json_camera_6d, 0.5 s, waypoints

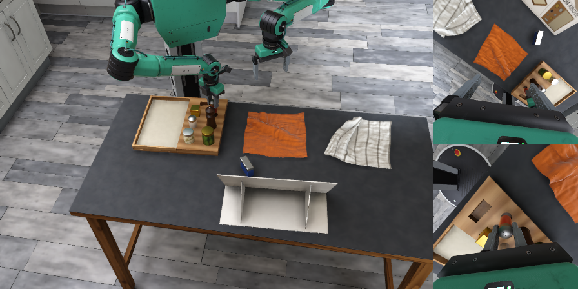R -17 -181 1882, 6 67 74, 73 47 -49, 29. L 203 -273 1601, 6 67 74, -94 29 -18, 110. Base. Camera 1363, -6 -67 -74
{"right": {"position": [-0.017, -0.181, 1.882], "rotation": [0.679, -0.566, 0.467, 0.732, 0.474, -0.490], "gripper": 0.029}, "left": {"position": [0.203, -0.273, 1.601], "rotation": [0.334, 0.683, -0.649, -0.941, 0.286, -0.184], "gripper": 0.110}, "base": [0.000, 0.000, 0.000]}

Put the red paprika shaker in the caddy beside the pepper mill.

{"right": {"position": [-0.018, -0.179, 1.883], "rotation": [0.679, -0.566, 0.467, 0.732, 0.474, -0.490], "gripper": 0.019}, "left": {"position": [0.203, -0.273, 1.601], "rotation": [0.334, 0.683, -0.650, -0.941, 0.286, -0.183], "gripper": 0.110}, "base": [0.000, 0.000, 0.000]}
